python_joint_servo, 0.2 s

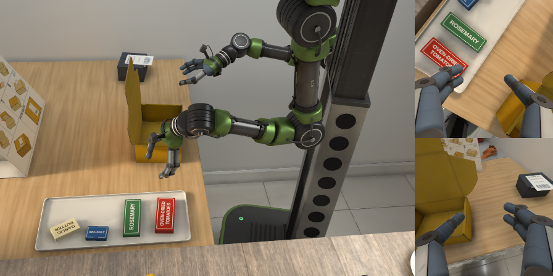R joints -4 -33 131 56 -52 47, 440 -122 170, 88 7 -47, 8 -100 0, 69, tips 0 -44 145, 12 43 147, -12 43 147. L joints 23 -17 128 35 -74 105, 449 318 122, 35 21 -91, 69 -72 10, 73, tips 0 46 145, 12 -45 146, -12 -44 146. Torso joints 721. Base. Camera 212 1328 1096, 7 -77 -64, -99 -13 5
right.servo_j([-0.074, -0.583, 2.281, 0.973, -0.901, 0.828])
right.gripper.move(0.069)
right.move_thumb(0.000, -0.044, 0.145)
right.move_index(0.012, 0.043, 0.147)
right.move_middle(-0.012, 0.043, 0.147)
left.servo_j([0.396, -0.293, 2.226, 0.613, -1.286, 1.827])
left.gripper.move(0.073)
left.move_thumb(0.000, 0.046, 0.145)
left.move_index(0.012, -0.045, 0.146)
left.move_middle(-0.012, -0.044, 0.146)
torso.move(0.721)
base.move(0.000, 0.000, 0.000)

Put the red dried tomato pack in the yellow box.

right.servo_j([-0.075, -0.582, 2.280, 0.971, -0.900, 0.830])
right.gripper.move(0.070)
left.servo_j([0.434, -0.273, 2.211, 0.554, -1.271, 1.995])
left.gripper.move(0.074)
left.move_middle(-0.012, -0.045, 0.146)
